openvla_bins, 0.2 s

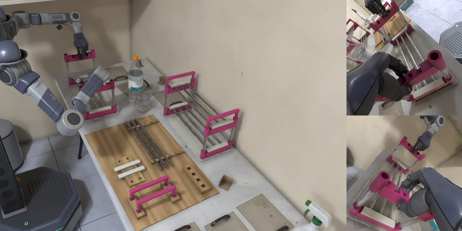R -433 -152 1672, -15 60 79, -41 -76 50, 18, tips 15 29 124, 24 62 125, 6 62 125, -10 43 56, -22 41 51. L -592 -377 1960, -6 79 61, -45 -57 69, 17, tips 15 -29 124, 23 -61 125, 6 -61 125, -10 -43 55, -22 -42 51. Base. Camera 1868, 6 -79 -61

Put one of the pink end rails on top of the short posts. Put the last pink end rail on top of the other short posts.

128 133 131 128 128 128 9 128 128 128 128 128 128 128 128 128 128 128 128 128 128 128 128 133 132 128 128 128 5 128 128 128 128 128 128 128 128 128 128 128 128 128 128 128 128 128 128
